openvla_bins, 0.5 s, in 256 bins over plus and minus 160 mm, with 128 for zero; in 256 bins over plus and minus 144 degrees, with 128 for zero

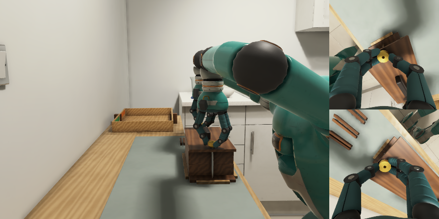R 143 50 1094, 1 98 17, 67 12 -73, 17, tips 0 -18 145, 12 17 146, -12 17 146. L 138 91 845, 1 99 17, -85 -8 53, 17, tips 0 17 145, 12 -16 146, -12 -16 146. Base. Camera 1197, -2 -99 -17

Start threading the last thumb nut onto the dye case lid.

129 128 128 128 182 138 5 128 130 127 128 126 127 128 127 127 129 128 128 128 183 137 3 128 128 128 128 128 128 128 128 128 128 128 128
